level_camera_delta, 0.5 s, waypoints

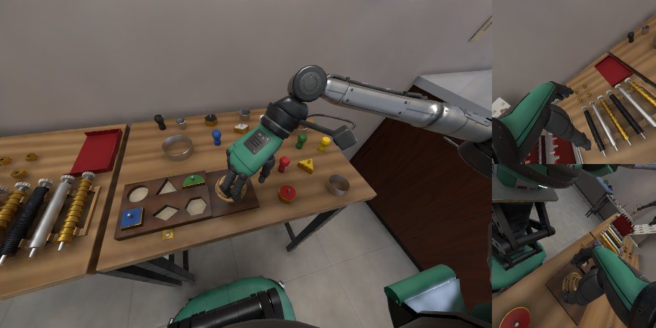R 24 314 193, -1 100 0, -81 -1 -59, 59, tips 15 10 124, 24 84 125, 6 84 125, -10 40 66, -22 39 60. L -543 169 107, 0 100 0, 26 0 -96, 96, tips 15 12 123, 21 -106 124, 4 -106 125, -13 -107 122, -28 -104 102. Base. Camera 397, 4 77 63, 100 -6 0

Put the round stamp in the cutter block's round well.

R608501523500482500501t500500500i500500500m500501500r500500499l500500500 L500500500500500500500 B500500500
